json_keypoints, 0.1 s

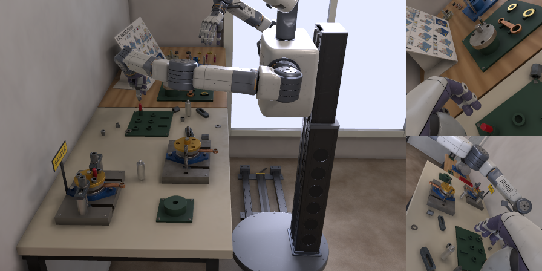R 316 -325 280, 10 29 -95, 33 89 30, 96, tips 15 -12 123, 21 106 124, 4 106 125, -13 107 122, -28 104 102. L 619 -126 111, -1 0 -100, 6 100 0, 45, tips 15 -17 125, 24 -76 125, 7 -77 125, -10 -40 66, -21 -40 59. Camera 279 1551 842, 4 -88 -48, -100 -4 -1
{"right": {"points": [303.3, -359.3, 394.6, 296.5, -376.9, 262.7, 334.6, -273.1, 297.9], "thumb": [15.0, -12.1, 123.1], "index": [21.1, 105.7, 124.2], "middle": [4.0, 106.3, 125.3], "ring": [-12.5, 106.7, 121.6], "little": [-28.1, 104.4, 102.2]}, "left": {"points": [620.3, -126.8, 231.2, 620.7, -94.0, 111.4, 616.6, -158.4, 111.1], "thumb": [15.3, -17.0, 124.5], "index": [23.8, -76.4, 125.1], "middle": [6.7, -76.8, 125.2], "ring": [-9.9, -40.0, 66.0], "little": [-21.1, -39.6, 59.0]}}

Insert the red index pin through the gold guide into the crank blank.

{"right": {"points": [303.3, -358.8, 395.0, 296.6, -376.3, 263.1, 334.6, -272.5, 298.4], "thumb": [14.9, -12.0, 123.1]}, "left": {"points": [629.6, -141.2, 212.1, 629.0, -108.4, 92.3, 629.1, -172.8, 92.0], "thumb": [15.2, -16.7, 124.5], "index": [24.3, -77.2, 125.1], "middle": [6.7, -77.1, 125.1], "ring": [-10.0, -39.9, 65.8], "little": [-20.8, -39.6, 59.1]}}
